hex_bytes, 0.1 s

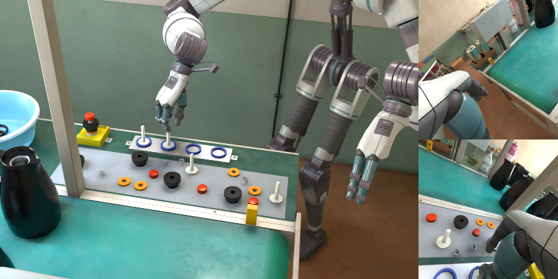R -96 873 1261, 1 100 0, -64 0 -77, 12, tips 21 35 153, 23 81 154, 9 54 93. L 394 741 861, 1 100 0, 51 0 86, 119, tips 21 14 152, 30 -130 154, 6 -130 154. Base. Camera 992, 2 59 80, 100 -3 0

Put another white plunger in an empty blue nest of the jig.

91683B805800800800E5D800800800800800800800800800800800800800800800000800800800800800800800800800800800800
